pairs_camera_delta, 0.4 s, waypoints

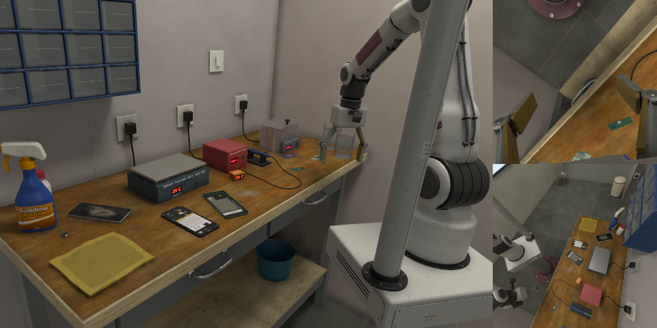R 315 -16 1196, -6 93 37, -98 2 -21, 119. Camera 1354, 5 -93 -37

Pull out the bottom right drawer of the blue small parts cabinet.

position x=-68 y=-24 z=-31 rotation rx=+3.1 ry=+1.5 rz=+9.5 grip=-56
